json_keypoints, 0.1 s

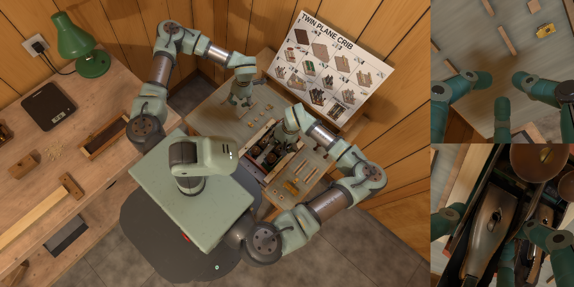R 446 -42 110, -1 3 -100, -1 100 3, 36, tips 0 -47 147, 10 12 147, -11 12 148. L 474 206 121, 0 0 -100, -1 -100 0, 24, tips 0 20 147, 17 -10 147, -17 -10 146. Base. Camera -53 -159 1153, 28 27 -92, 70 -72 0
{"right": {"points": [447.3, -45.8, 230.2, 446.5, -70.5, 109.4, 446.1, -14.3, 111.0], "thumb": [0.0, -46.5, 147.3], "index": [9.9, 12.0, 147.5], "middle": [-11.2, 11.8, 147.5]}, "left": {"points": [473.6, 206.0, 240.6, 473.7, 183.9, 120.6, 474.0, 227.6, 120.5], "thumb": [0.0, 20.0, 146.7], "index": [17.4, -10.1, 146.6], "middle": [-16.9, -9.7, 146.3]}, "base": [0.0, 0.0, 0.000]}

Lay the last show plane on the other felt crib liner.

{"right": {"points": [445.5, -45.7, 216.8, 445.1, -63.4, 96.3, 445.3, -21.9, 97.3], "thumb": [0.0, -13.7, 138.0], "index": [0.4, -9.9, 137.2], "middle": [-1.5, -9.9, 137.6]}, "left": {"points": [473.7, 206.3, 240.5, 473.8, 184.0, 120.5, 474.1, 228.0, 120.4], "thumb": [0.0, 20.6, 146.3], "index": [17.8, -9.9, 146.1], "middle": [-17.3, -9.8, 146.4]}}
